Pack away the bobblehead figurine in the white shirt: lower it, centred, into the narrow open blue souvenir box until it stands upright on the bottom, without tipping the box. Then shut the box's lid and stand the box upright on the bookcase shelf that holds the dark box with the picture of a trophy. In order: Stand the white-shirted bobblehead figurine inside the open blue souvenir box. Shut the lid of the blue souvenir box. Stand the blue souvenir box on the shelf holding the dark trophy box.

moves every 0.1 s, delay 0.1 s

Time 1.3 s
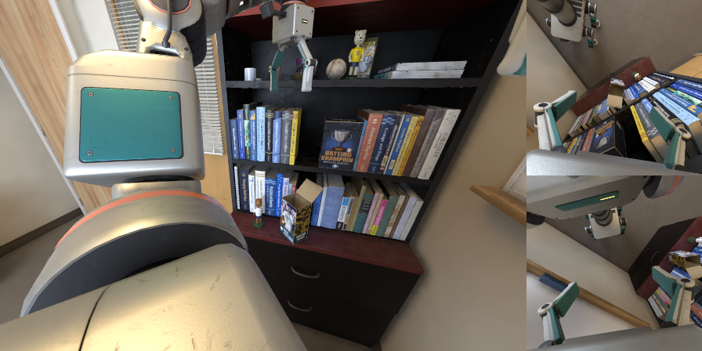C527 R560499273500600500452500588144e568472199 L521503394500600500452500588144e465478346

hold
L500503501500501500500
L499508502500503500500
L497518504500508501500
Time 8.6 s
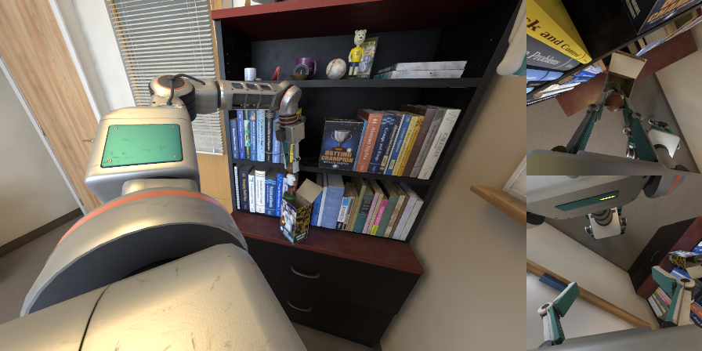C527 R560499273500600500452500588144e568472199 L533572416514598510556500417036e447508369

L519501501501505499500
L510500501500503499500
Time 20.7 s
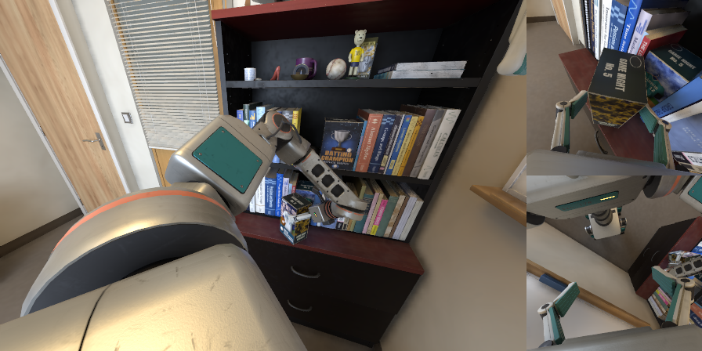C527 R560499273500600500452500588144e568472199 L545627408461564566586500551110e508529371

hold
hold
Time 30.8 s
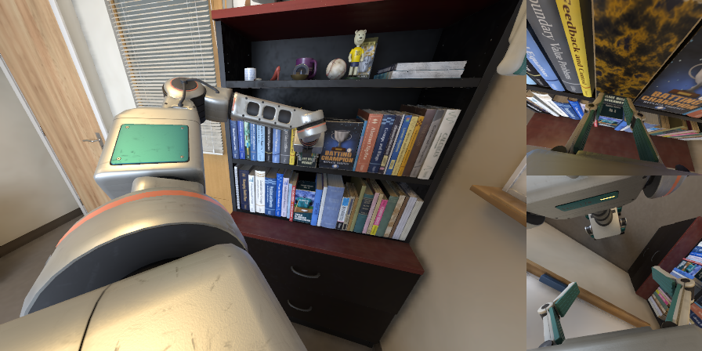C527 R560499273500600500452500588144e568472199 L550567430521565573596500473042e454509372

hold
hold
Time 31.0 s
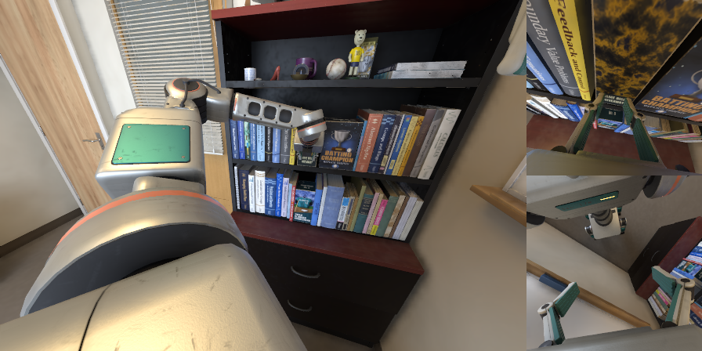C527 R560499273500600500452500588144e568472199 L551567432521565573596500472042e455510372

hold
L500500501
hold
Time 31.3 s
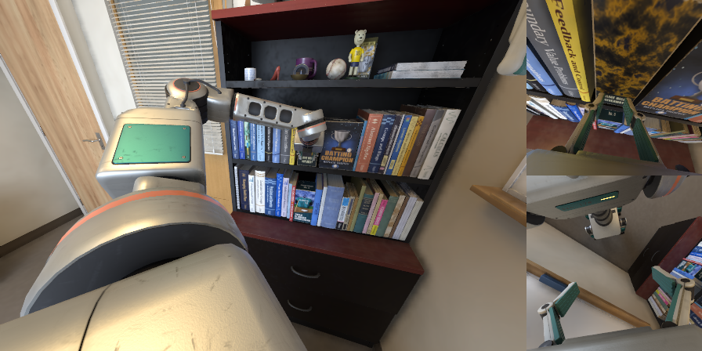C527 R560499273500600500452500588144e568472199 L551567433521565573596500472042e455510372

hold
L501500501
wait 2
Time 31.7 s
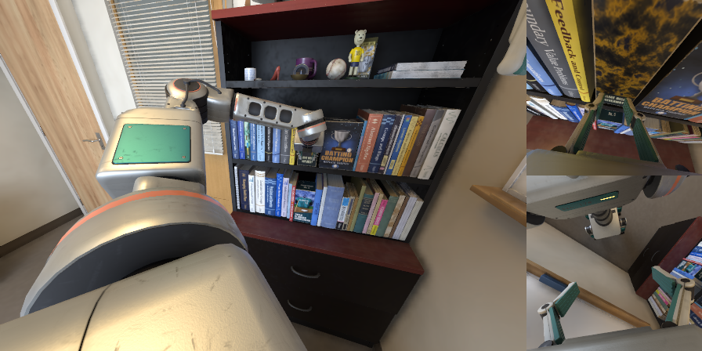C527 R560499273500600500452500588144e568472199 L551567433521565573596500472042e455510372

hold
L499500496
L497500491
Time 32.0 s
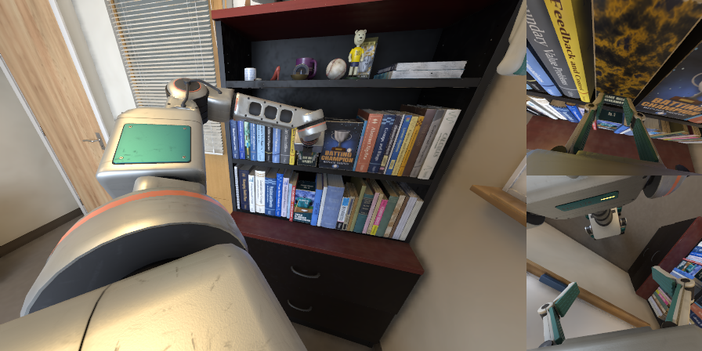C527 R560499273500600500452500588144e568472199 L551567433521565573596500472042e455510372

L494499480e490501499
L491496470
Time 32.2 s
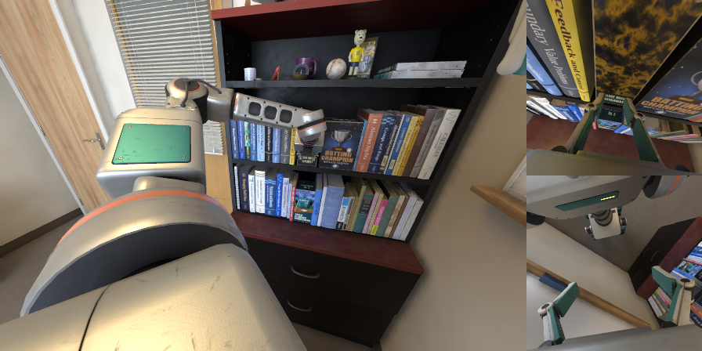C527 R560499273500600500452500588144e568472199 L551567432521565573596500472042e455509372

L488494457
L486491449500500500524
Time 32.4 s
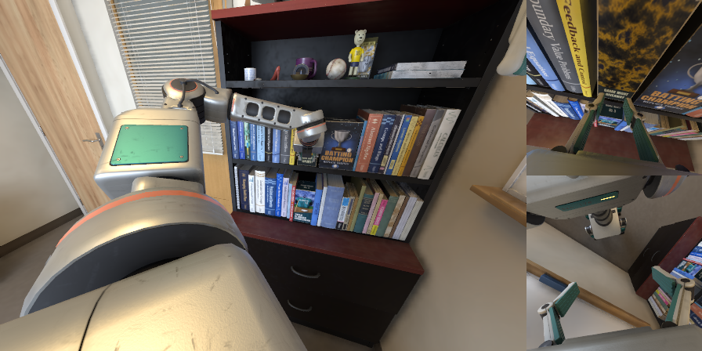C527 R560499273500600500452500588144e568472199 L549567428521565573596500472042e453510372

L485490447
L486490451500500500540
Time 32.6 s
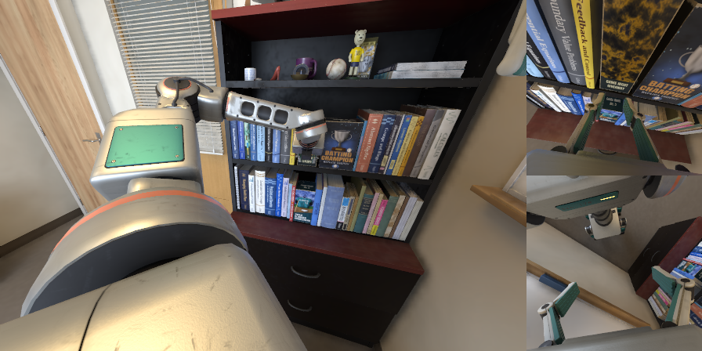C527 R560500273500600500452500588144e568472199 L547566420521564573596500472042e450508370

L488492462500500500540
L492495474499500500520
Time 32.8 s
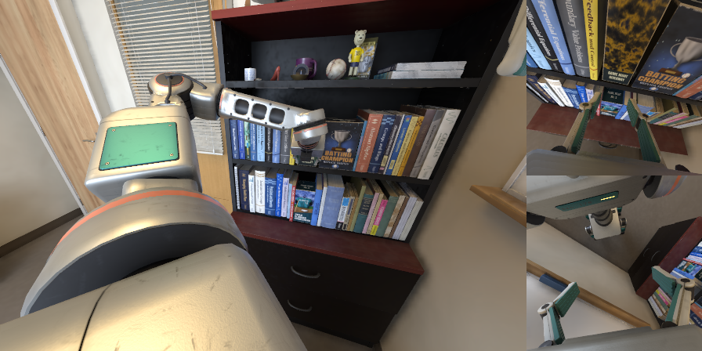C527 R560500273500600500452500588144e568472199 L545564413522564574596500472058e448506369

L495497486
hold
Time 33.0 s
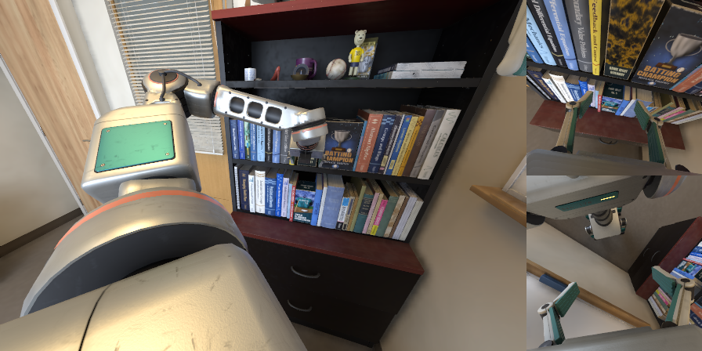C527 R560499273500600500452500588144e568472199 L543563406522564574596500472090e446505367

hold
hold
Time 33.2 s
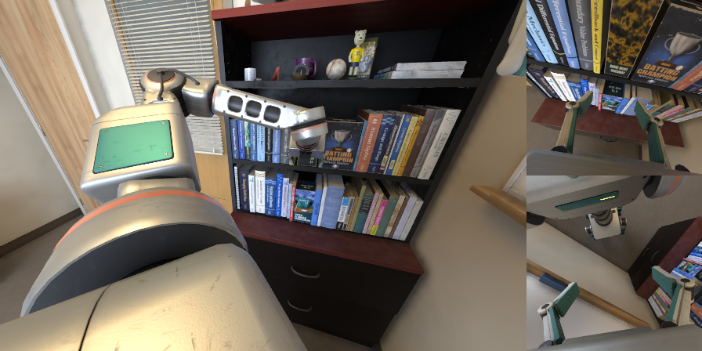C527 R560500273500600500452500588144e568472199 L542562404522564573596499472090e446505367

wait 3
L501500499
hold
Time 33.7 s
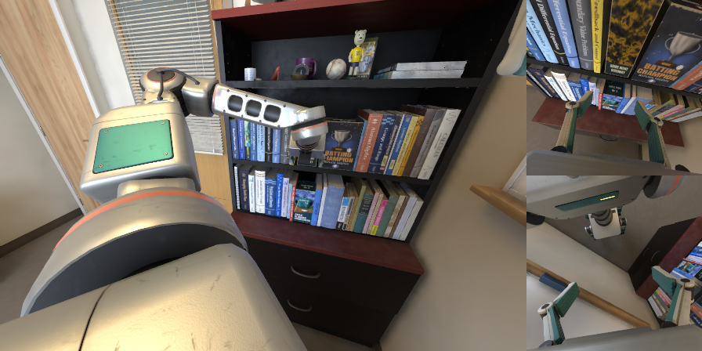C527 R560499273500600500452500588144e568472199 L542562404522565573596499472090e446505367

hold
hold
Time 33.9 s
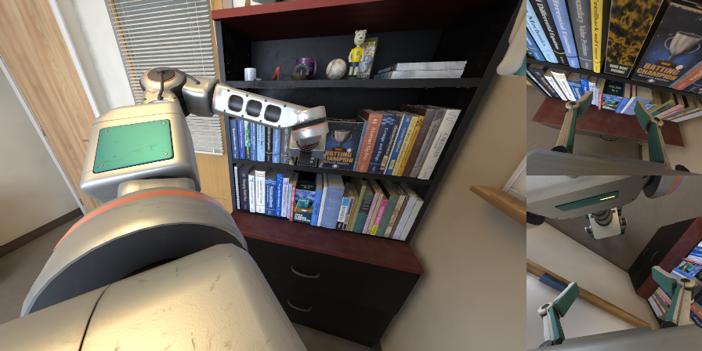C527 R560499273500600500452500588144e568472199 L543562404522565573596499472090e446504367

hold
hold
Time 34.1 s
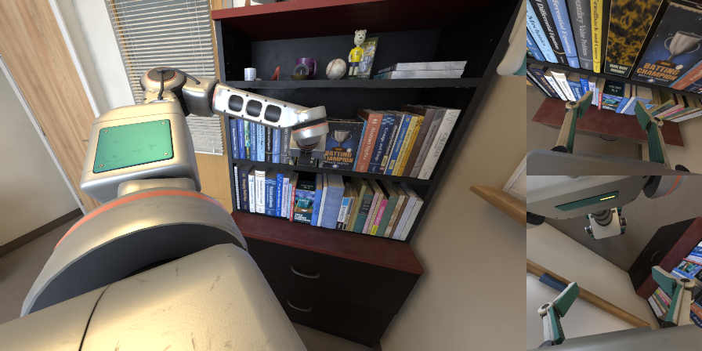C527 R560499273500600500452500588144e568472199 L543562404522565573596499472090e446504367

hold
hold
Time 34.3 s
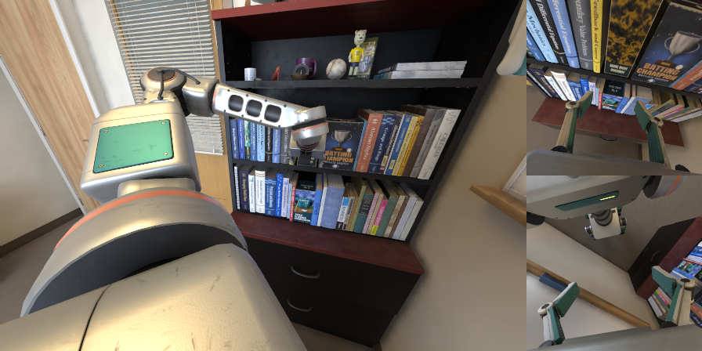C527 R560499273500600500452500588144e568472199 L543562404522565573596499472090e446504367

hold
hold
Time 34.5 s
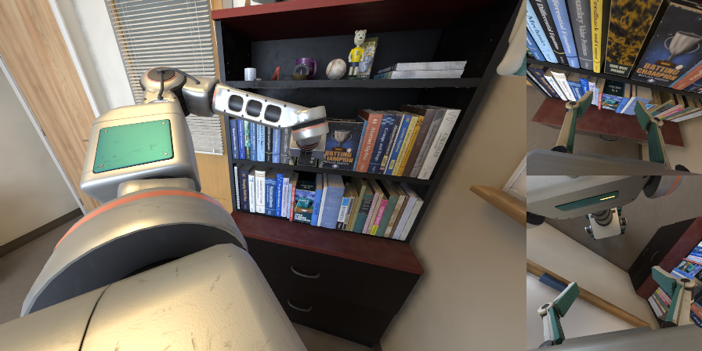C527 R560499273500600500452500588144e568472199 L543562404522565573596499472090e446504367

hold
hold
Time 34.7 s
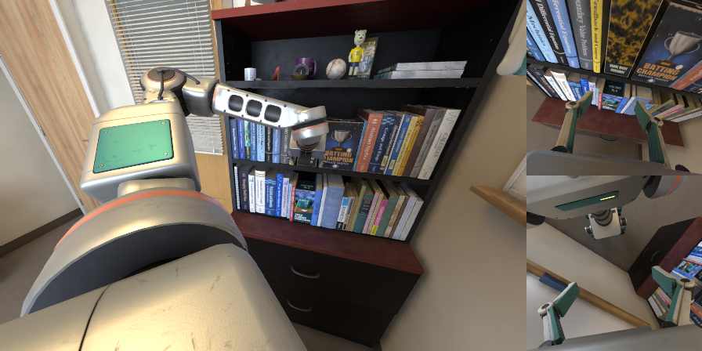C527 R560499273500600500452500588144e568472199 L543562404522565573596499472090e446504367

done
